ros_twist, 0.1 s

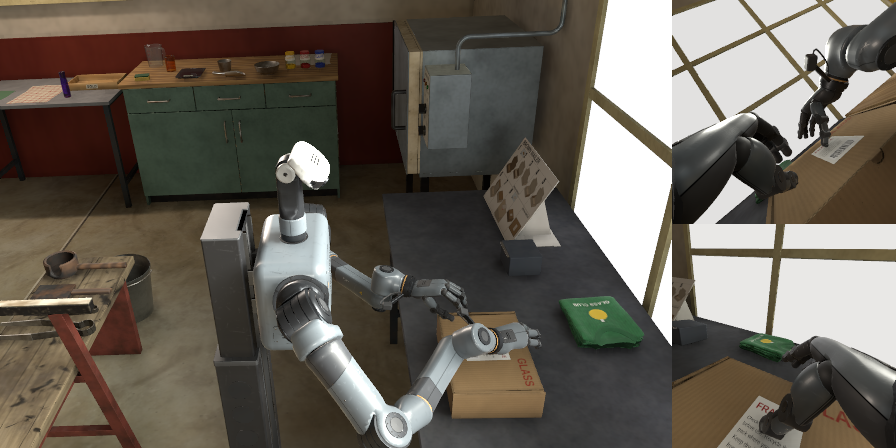R 604 0 113, 19 56 -81, 95 10 30, 88, tips 20 1 124, 29 104 124, 6 107 125, -18 107 121. L 472 100 135, 67 -25 -70, -66 23 -71, 22, tips 17 -27 124, 25 -66 125, 6 -66 124, -14 -66 121. Base. Camera 192 -1305 1210, -3 87 -48, 100 1 -4

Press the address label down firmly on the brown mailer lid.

right_twist: {linear: {x: 0.000, y: 0.000, z: 0.000}, angular: {x: 0.00, y: 0.00, z: 0.00}}
right_gripper: {position: 0.096}
right_thumb: {thumb_x: 0.000, thumb_y: 0.000, thumb_z: 0.000}
right_index: {index_x: 0.000, index_y: 0.000, index_z: 0.000}
right_middle: {middle_x: 0.000, middle_y: 0.000, middle_z: 0.000}
right_ring: {ring_x: 0.000, ring_y: 0.000, ring_z: 0.000}
left_twist: {linear: {x: 0.000, y: 0.000, z: 0.000}, angular: {x: 0.00, y: 0.00, z: 0.00}}
left_gripper: {position: 0.022}
left_thumb: {thumb_x: 0.000, thumb_y: 0.000, thumb_z: 0.000}
left_index: {index_x: 0.000, index_y: 0.000, index_z: 0.000}
left_middle: {middle_x: 0.000, middle_y: 0.000, middle_z: 0.000}
left_ring: {ring_x: 0.000, ring_y: 0.000, ring_z: 0.000}
cmd_vel: {linear: {x: 0.000, y: 0.000}, angular: {z: 0.00}}
